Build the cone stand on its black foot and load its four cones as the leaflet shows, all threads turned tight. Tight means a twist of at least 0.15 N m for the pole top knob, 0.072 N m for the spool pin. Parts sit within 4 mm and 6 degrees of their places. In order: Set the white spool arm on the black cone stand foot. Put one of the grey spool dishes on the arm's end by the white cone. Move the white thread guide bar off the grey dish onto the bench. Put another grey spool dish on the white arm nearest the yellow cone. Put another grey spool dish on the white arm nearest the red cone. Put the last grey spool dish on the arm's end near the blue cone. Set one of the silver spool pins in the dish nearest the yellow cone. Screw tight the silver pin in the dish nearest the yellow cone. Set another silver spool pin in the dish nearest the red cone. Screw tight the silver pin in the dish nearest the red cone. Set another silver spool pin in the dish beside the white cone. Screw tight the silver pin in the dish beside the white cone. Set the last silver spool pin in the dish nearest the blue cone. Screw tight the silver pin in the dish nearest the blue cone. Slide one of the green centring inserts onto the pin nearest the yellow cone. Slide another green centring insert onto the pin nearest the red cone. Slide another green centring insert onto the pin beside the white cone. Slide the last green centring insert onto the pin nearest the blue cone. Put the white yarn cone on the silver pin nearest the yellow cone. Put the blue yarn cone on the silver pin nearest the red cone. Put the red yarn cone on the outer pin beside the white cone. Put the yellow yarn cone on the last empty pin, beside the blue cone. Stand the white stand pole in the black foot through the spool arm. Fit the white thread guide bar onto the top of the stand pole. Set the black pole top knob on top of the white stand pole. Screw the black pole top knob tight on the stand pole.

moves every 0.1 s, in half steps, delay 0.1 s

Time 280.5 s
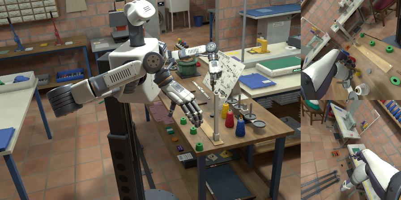C526 R517624467500600500582500443096t515488623i521606624m504606625r487607622l472604602e417597465 L583683671500600500503500600003t515464624i524446626m505445625r490457556l478458551e511649717

hold
B499501500
B499501494
B499503483
B498504469
B496506456
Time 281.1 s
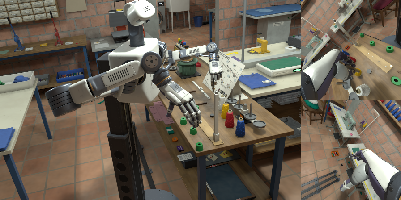C526 R513624466500600500580500440096t515488623i521606624m504606625r487607622l472604602e411597468 L585683668500600500506500600003t515464624i524446626m505445625r490457556l478458551e516649716

Lt501489496 B495507445
B494509436
B493510429
B491510423
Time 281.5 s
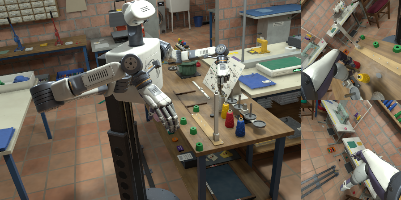C526 R490624463500600500569500428096t515488623i521606624m504606625r487607622l472604602e389596483 L594683651500600500522500597003t514464624i524446626m505445625r490457556l478458551e536649709

Lt501490498m501504499 B490509419
Lt501492498i499506498m501503499 B490509417
B490509419
B490508423
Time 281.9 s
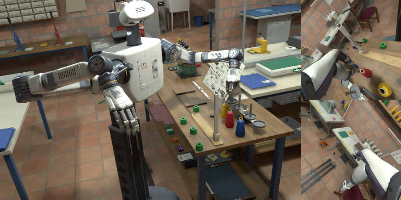C526 R457624466500600500551500414096t515488623i521606624m504606625r487607622l472604602e363596509 L601683625500600500544500590004t514464624i524446626m507444625r490457556l478458551e558649694

B490507429
B491505437
B492504446
B494503457
